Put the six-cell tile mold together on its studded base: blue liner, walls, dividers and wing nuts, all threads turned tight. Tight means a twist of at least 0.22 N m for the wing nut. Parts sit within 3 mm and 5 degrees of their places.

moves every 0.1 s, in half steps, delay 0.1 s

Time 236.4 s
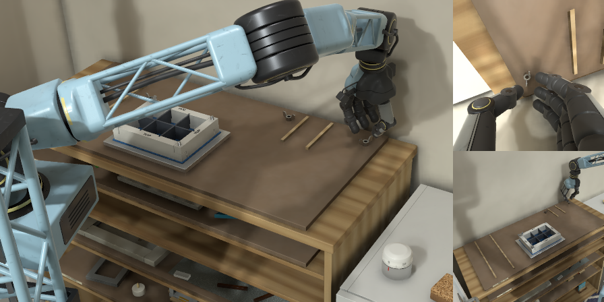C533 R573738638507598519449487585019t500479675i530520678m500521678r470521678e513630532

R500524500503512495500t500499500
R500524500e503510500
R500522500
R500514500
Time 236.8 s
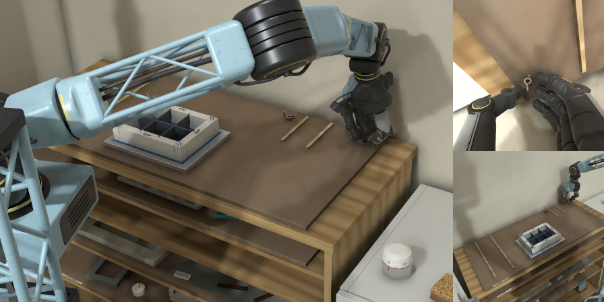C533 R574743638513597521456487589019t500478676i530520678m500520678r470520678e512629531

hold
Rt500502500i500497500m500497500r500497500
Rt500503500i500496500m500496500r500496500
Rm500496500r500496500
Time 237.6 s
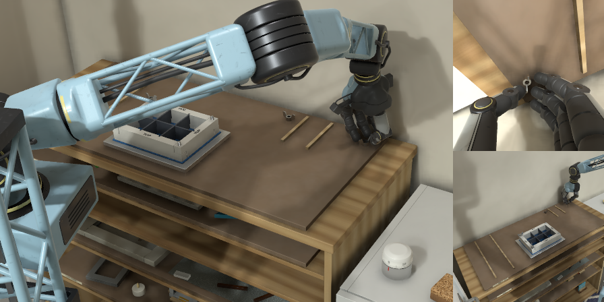C533 R574744638512597522456486589008t500483675i530518677m500514678r470514678e513631531

Rt500504501m500495500r500495500
Rt500505500i500495500m500494500r500494500
Rt500505500
Rt500501500i500494500m500500499
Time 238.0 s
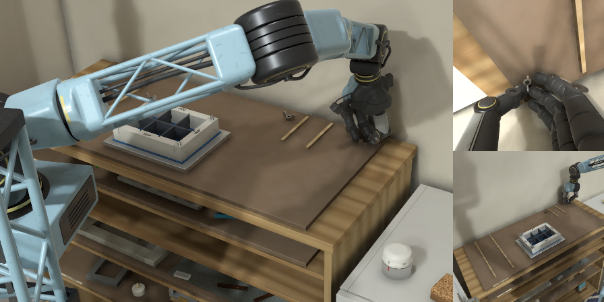C533 R574743638512597522456485589000t500486676i530517678m500510679r470508678e513631531

Rm500500499
Rt500500499
Ri500493499
hold
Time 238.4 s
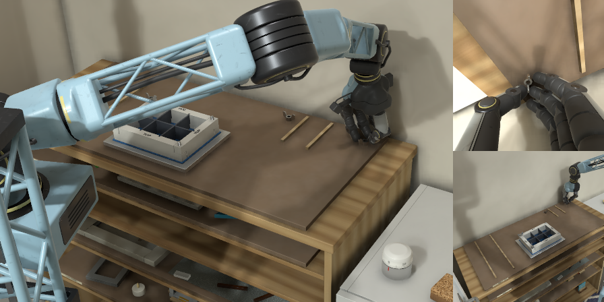C533 R573743638512597522456485589001t500486676i530517679m500511679r470507678e513631531

hold
Ri500493499
hold
hold
Ri500493499
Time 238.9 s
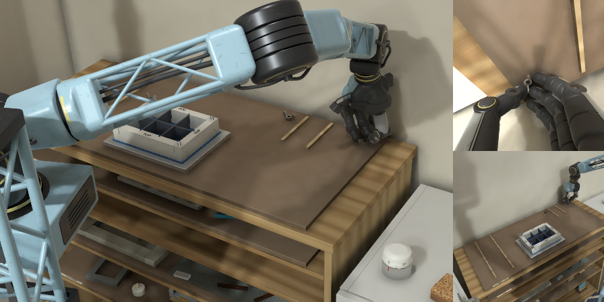C533 R573743638512597522456485589001t500486676i530516679m500511679r470507678e513631531

hold
Ri500492499
hold
hold
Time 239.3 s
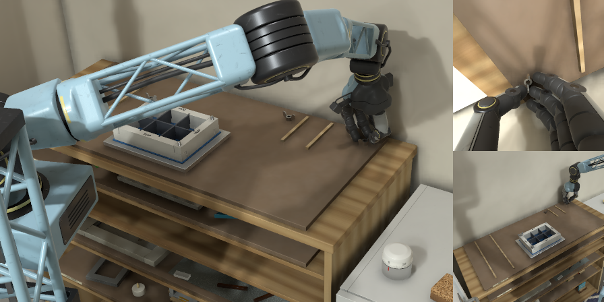C533 R573743638512597522456485589001t500486676i530516679m500511679r470507678e513631531

Ri500491499
R503514495499500496500
hold
Rt500504499i500495498m500497499r500498499
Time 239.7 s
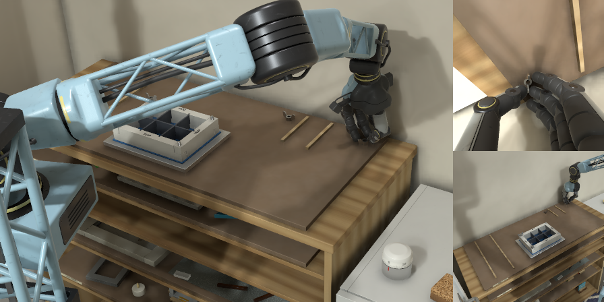C533 R573743639512597522457485589001t500486676i530515680m500511679r470507678e513631531

Rt500507497i500493496m500495498r500496498
Rt500510496i500491496m500494498r500494498
Rt500508496
Rt500507497i500494499m500493497
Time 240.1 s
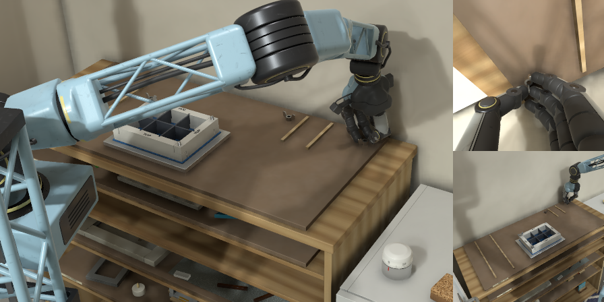C533 R574743638512597522457485589000t500489675i530513677m500511678r470502677e513631531

hold
Rm500492497
hold
R489500496497504500500
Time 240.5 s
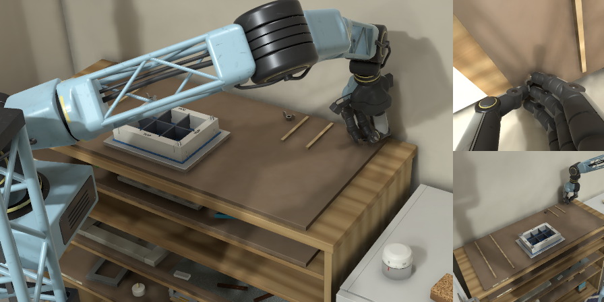C533 R574743638512597522457485589000t500489675i530512677m500511678r470500676e513630531

R469480498497514500500
R440464505497528500500t500507497i500498500m500491496
R413460507497540503500t500506498i500501501e469416519
R398472508497550505500t500507497e464416529
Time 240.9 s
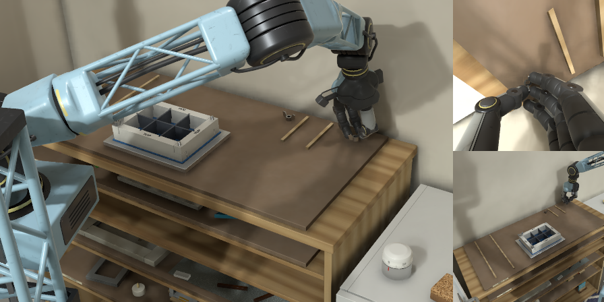C533 R565739638515597519470486594000t500489675i530509677m500511678r470500676e510622532

R393480509498552504500i500499500e458418537
R392478507498552504500e453418544
R388476509498554504500e447422549
R390476509498556504500e443426553
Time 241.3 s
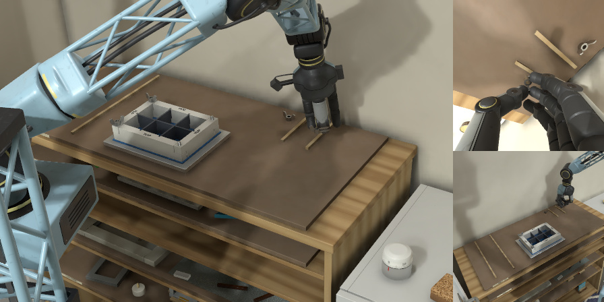C533 R542734640517598512508486599000t500489675i530510678m500510678r470500676e501604539

R386478510499558501500e440432556
R383476510499558501500
R380474510500558500500
R382476511500558497500e427442556
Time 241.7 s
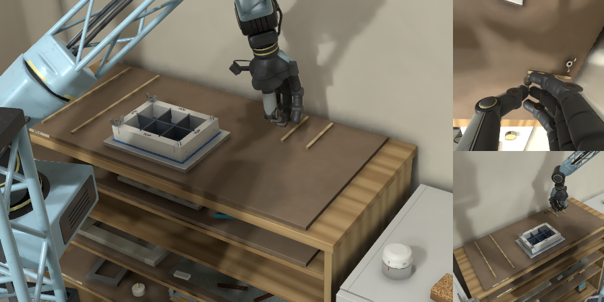C533 R518729642520598505547486587000t500489675i530510678m500510678r470500676e488589551

R382476511500558497500
R383478510500558497500
R383476510502558496500e423458552
R390478509502554493500m500490496e431466545
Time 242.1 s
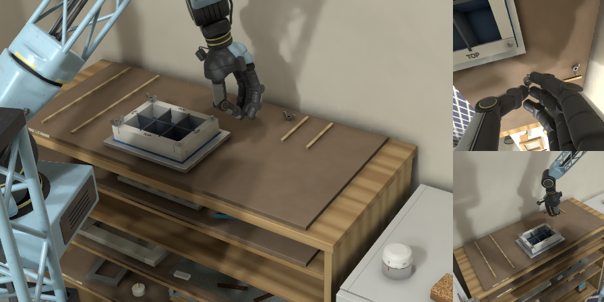C533 R494724644523597497578484560000t500489675i530510678m500510678r470500676e472577563

R432484504502536496500
R474494501
hold
Rt500505498i500501500m500491496r500501500
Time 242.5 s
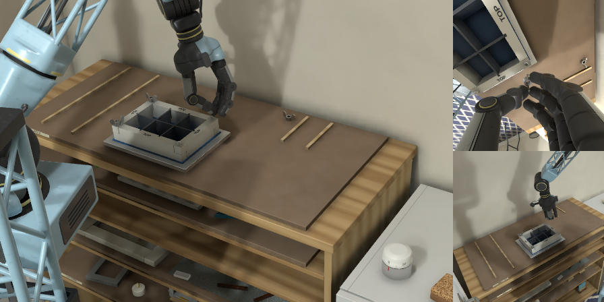C533 R481722644525597493589481542000t500489675i530510678m500510678r470500676e462572569

Rt500502500i500502501m500493498r500502501
hold
R500504506i500498499m500494498
R493508517500500503500
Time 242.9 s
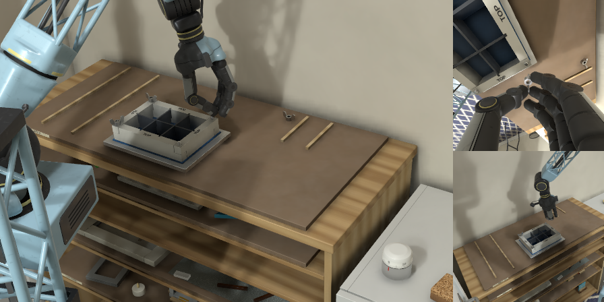C533 R481722645524597493589481542000t500488676i530511679m500510679r470502677e462572569

R490512525501500504500
R490514528502500506500
R493516519
R496514511
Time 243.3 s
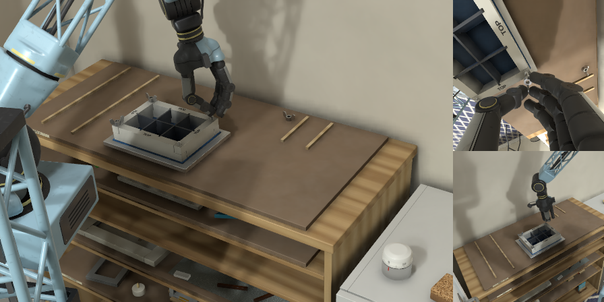C533 R479725650521598493589484542000t500488676i530510678m500510679r470502677e464575572

R498512504503500500500
R499514499
R500512497
hold
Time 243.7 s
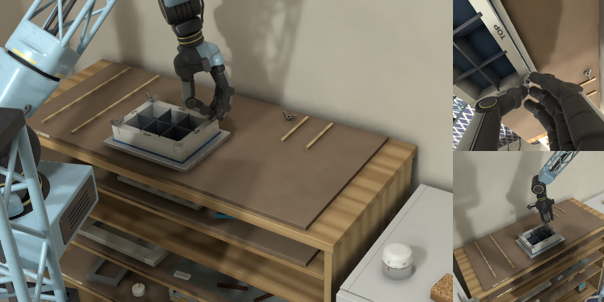C533 R479728650521598494589483542000t500488676i530509678m500510679r470502677e465577573

R499502501t500504498
Rt500505498i500498500
Rt500504498i500499500
Rt500502499m500497499
Rt500499500i500500499m500499500
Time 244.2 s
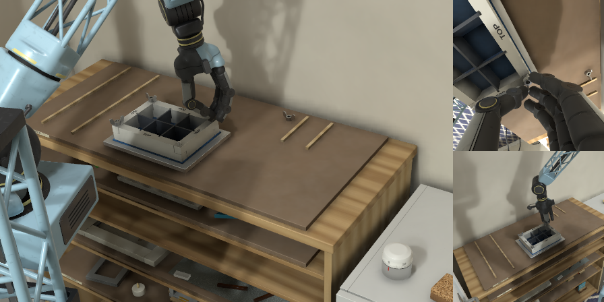C533 R479728650521598495589483542000t500487676i530509677m500511679r470502677e465577574

Ri500501500m500501500
Rt500499500r500501500
Rt500499500i500502500m500501500r500502500
Rt500498500i500502500m500501500r500503500
Rt500495500i500506500m500505499r500506500
Rt500492500i500509500m500507499r500513501
Rt500490500i500511501m500510500r500517501
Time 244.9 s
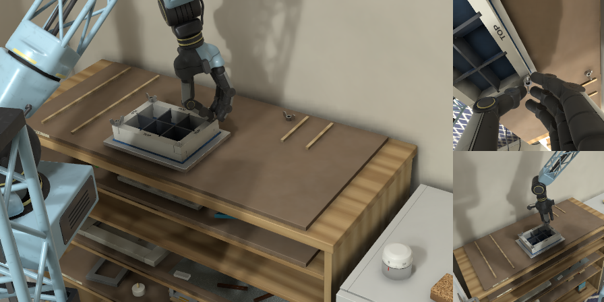C533 R479728650521598495589483542007t500484676i530513678m500514678r470506677e465577574

Rt500489500i500512501m500511500r500517501
Rt500493500i500508500
Ri500503500m500504500
hold
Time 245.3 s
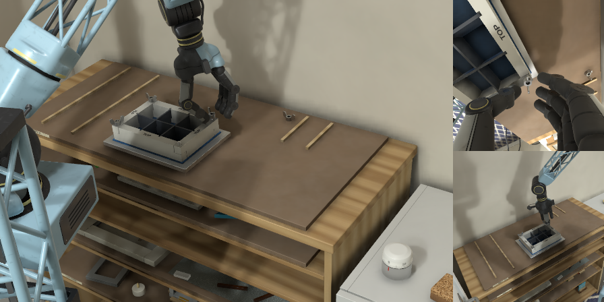C533 R479728650521598495589483542028t500473676i530525678m500525678r470524678e465577574

hold
R498496513501500501500
R494492532504500502500e507510505
R496494546507498502500
R504498547508498503500
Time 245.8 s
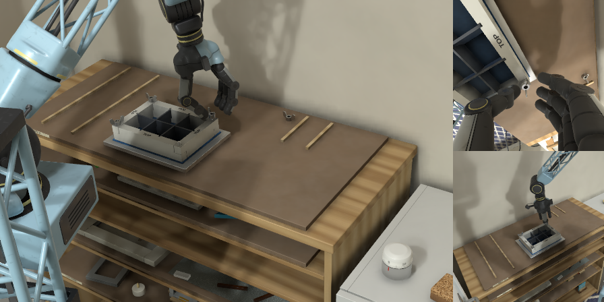C533 R478727655520598496589483541030t500473676i530525678m500526678r470525678e465578574

R519498537510500505500
R531500526510500505500
R540500512510498502500
R544500496510498502500
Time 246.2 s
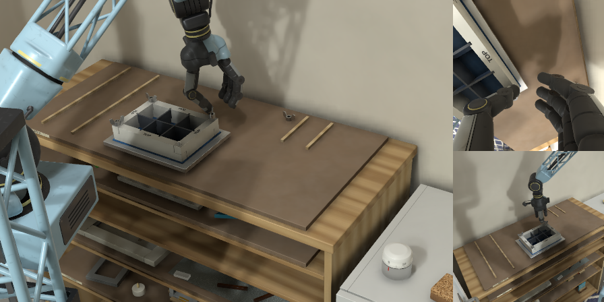C533 R483727662517599503590484541031t500471676i530525678m500526678r470525678e468581575

R538498480508500503500t500502499e524496463
R530498465e519492464
R514500458t500502499e508486469
R496502456e494480476
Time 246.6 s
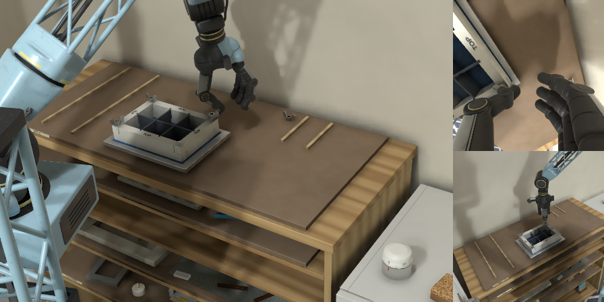C533 R490727658515599507590483540029t500473675i530525678m500526678r470525678e473581569

R480502459e487478482
R466502471e483478493
R458500489t500497501e480484504
R456500507e481492514
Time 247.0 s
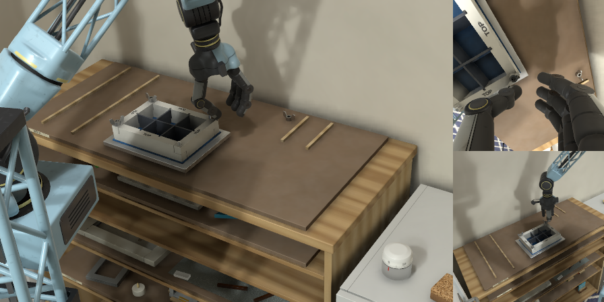C533 R485727651515599507590483540027t500475675i530525678m500526678r470525678e471577565

R463502522t500496502e486502520
R475500535t500496502e494508527
R490500543t500496501e501516526
R507500544e509520522
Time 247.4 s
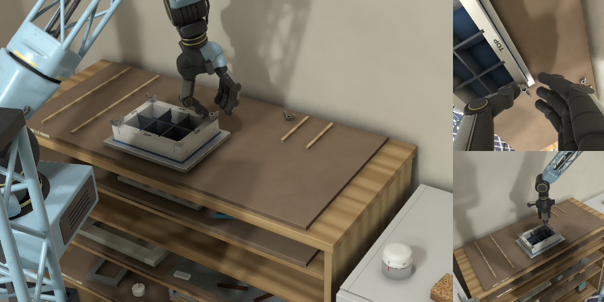C533 R479727656515599507590483541031t500471677i530525678m500526678r470525678e468577569

R525500534e513522512
R538498522501500499500t500501500e517518501
R544500504t500503499
R542500487t500504499
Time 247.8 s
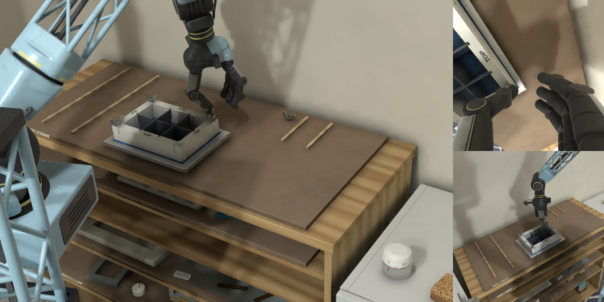C533 R484727662516599507590483541034t500468677i530525678m500526678r470525678e470581572

R531500472t500505499
R521500460t500505499
R504500456t500504499
R486502457e494480478
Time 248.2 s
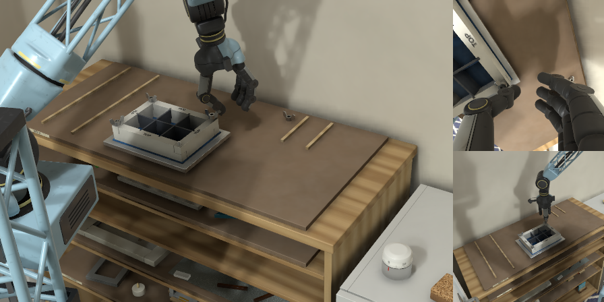C533 R490727656516598507590483540028t500474676i530525678m500526678r470525678e472580568

R471502467
R460500482t500497501
R456500502
R459502517t500495501
